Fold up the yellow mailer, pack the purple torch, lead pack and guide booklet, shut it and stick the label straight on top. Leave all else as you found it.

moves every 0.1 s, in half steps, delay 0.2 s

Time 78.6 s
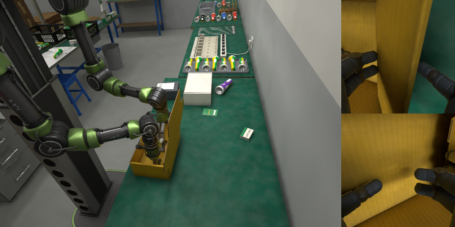C538 R465691413513588547517452586043t500470629i512530631m488530630e379620379 L468687442493595470521531593056t500536640i512463642m488463642e394620484

L505506511504500499500t500500499
L505504511498500500500
L505504511494500501500t500500499i500501499m500501499
L505502511492500503500t500499500i500503499m500503499
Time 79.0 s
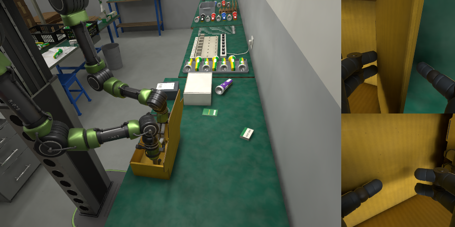C538 R465691413513588547517452586043t500470629i512530631m488530630e379620379 L469688444494597475521525594056t500536640i512462642m488463642e395620484

L504502513490500503500t500498500i500504499
L503502510492500503500t500497499i500504499m500504499
Rt500481505 L503502508494500501500t500497499i500504499m500504499
L503500505496500501500t500496499i500505499m500505499
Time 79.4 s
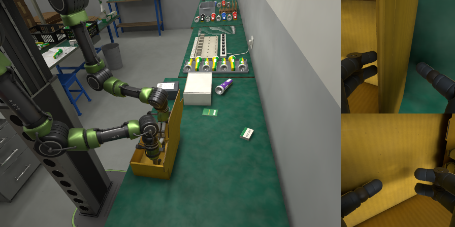C538 R465691413513588547517452586043t500470629i512530631m488530630e379620379 L469689445493595471521530593055t500535639i512463641m488463641e394620484

Lt500497498i500505498m500505498
Lt500497498i500506498m500506498
Lt500497499i500506498m500506498
Lt500497499i500506498m500506498
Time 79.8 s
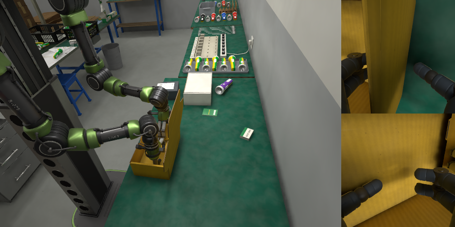C538 R465691413513587547517452586043t500470629i512530631m488530630e379620379 L469689446493595468521532592049t500530637i512464641m488465640e393620485

Lt500497498i500507497m500507497
Lt500497498
Lt500497498i500507497m500507497
Lt500497498i500507497m500507497
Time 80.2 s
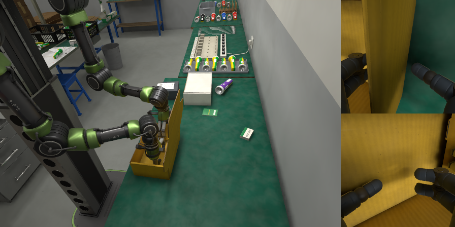C538 R465691413513587547517452586043t500470629i512530631m488530630e379620379 L469689446493595468521532592043t500527636i512466639m488467639e393620485

R502500500500500500500 L502500500t500497498i500508497m500508497
Lt500489489i500516488m500516488
Rt500481505 Lt500490489i500516488m500516488
hold
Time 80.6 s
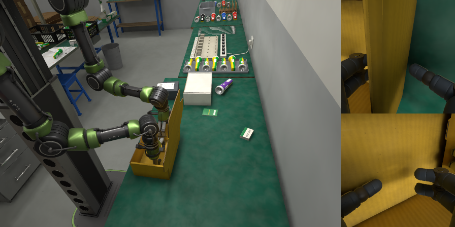C538 R465691413513588546517452586044t500468630i512530631m488530630e379620379 L469689446493595469521532592037t500523633i512469638m488469637e393620485

R498508498t500485503 Lt500492496i500516493m500516493
R494514497t500487502 L499496506502500500500t500493498i500514495m500514495
R492526497506498499500 L497492506505500497500t500493498
R490532497t500489502 L495488503507498497500t500493498i500512495m500513495
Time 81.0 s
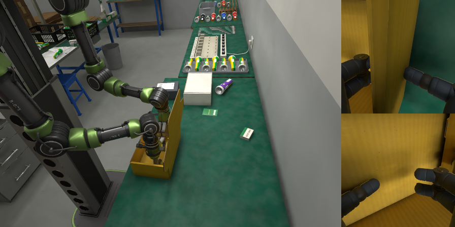C538 R466690413513588546517452586047t500466632i512530631m488530630e380620379 L469689445492595469521532592019t500514624i512478631m488478630e393620485

R490532497506498499500 L495490507502498498500t500492497i500513494m500513494
R492528499506498499500t500487504 L499492510496500499500t500490495i500513493m500514493
L500494512494500501500t500488493i500514493m500514493
Rt500484506 L501494510494500501500i500514493m500514493
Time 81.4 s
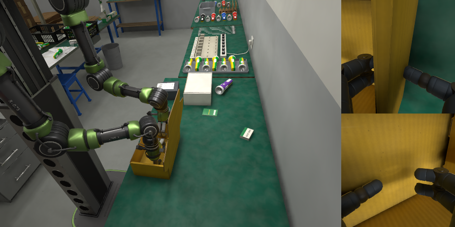C538 R465692412513587547517451586041t500471628i512530631m488530630e379620379 L469689446494596471520529593016t500514626i512481631m488481631e393620485

R493520503t500482507 L501492508t500489493i500515492m500515492
Lt500489494i500515492m500515492
Rt500481507 Lt500488493i500515491m500515491
Rt500480508 Lt500488493i500516491m500516491
